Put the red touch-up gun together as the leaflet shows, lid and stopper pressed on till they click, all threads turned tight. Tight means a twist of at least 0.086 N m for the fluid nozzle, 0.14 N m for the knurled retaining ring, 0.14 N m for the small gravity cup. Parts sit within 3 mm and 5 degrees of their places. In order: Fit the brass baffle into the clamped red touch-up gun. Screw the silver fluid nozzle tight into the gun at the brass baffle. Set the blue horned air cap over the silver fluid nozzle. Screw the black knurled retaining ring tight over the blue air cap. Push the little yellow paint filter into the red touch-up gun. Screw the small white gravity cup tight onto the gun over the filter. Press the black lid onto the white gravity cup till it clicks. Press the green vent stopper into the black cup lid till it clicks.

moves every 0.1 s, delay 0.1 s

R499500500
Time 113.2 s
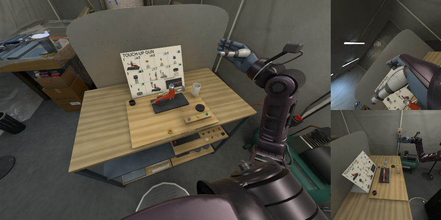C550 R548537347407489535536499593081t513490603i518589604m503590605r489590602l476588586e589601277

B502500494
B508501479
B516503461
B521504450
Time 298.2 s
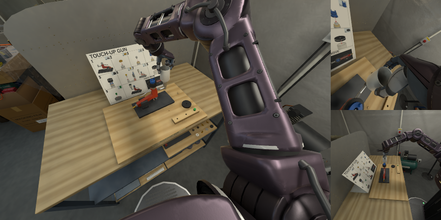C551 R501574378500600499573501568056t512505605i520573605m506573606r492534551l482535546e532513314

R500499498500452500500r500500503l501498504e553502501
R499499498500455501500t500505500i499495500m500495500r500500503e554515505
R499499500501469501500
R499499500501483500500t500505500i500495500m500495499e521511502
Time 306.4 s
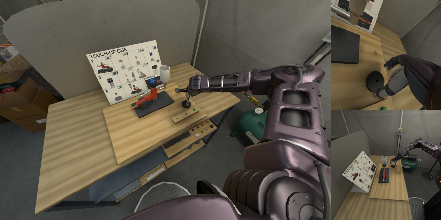C551 R534618366500600499514501599066t512500605i520578606m505578605r491534555l482533550e584546309

R499517499
R499514498
R499512498
R500507499
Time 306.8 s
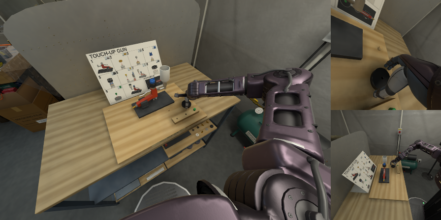C551 R534624365500600499514501599066t512500605i520578606m505578605r491534555l482533550e583549310

hold
hold
Rt500504500i500496500m500495500
hold
Rt500504500i500496500m500495500
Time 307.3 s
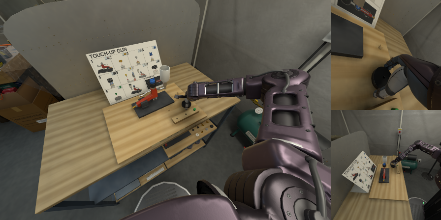C551 R534624365500600499514501599062t512502605i520576606m505576605r491534555l482533550e583550310

Rt500504500i500496500m500495500
Rt500504500i500496500m500495500
Rt500499500i500496500m500500499
Rt501500500i500501500m500499500
Rt500506500i500499500m500498500r500500499
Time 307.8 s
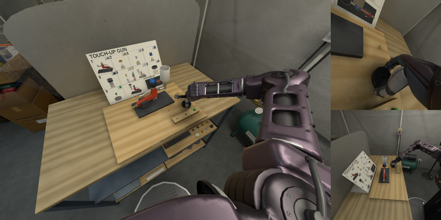C551 R534624365500600499514501599056t512503605i520572606m505572605r491534555l482533550e583550310

Rt501512500i500497500m500495500r500500497l501500498
Rt500513500i500495500m500494499
Ri500494500m500493499
Ri499493500m500492499r500500498l501500498
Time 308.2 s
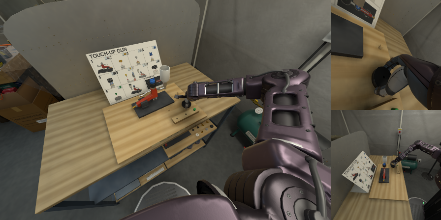C551 R534624365500600499514501599053t513506605i520572606m505572605r491534553l482533548e583550310

Rr500500498
Rt500512499r500500498l500500498
Ri500495500r500500498l500500498
hold
R498494499r500500498l500501498
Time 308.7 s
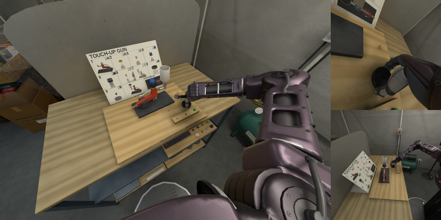C551 R534624365500600499514501599053t512506605i520571606m505571605r492534550l482533545e583550310

R497484500500499500500
R495471501500497500500
R492458502500494500500r500501499l500501499e503480496
R488450503500493500500
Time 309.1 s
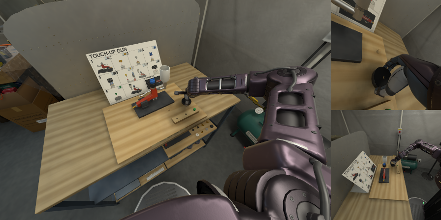C551 R531611366500600499508501600053t512506605i520571606m505571605r492534548l482534544e584545309

R487447504500492499500
R486446504500492499500
R487446504500492500500r500501499l500501499
R486448504499492500500e495478498
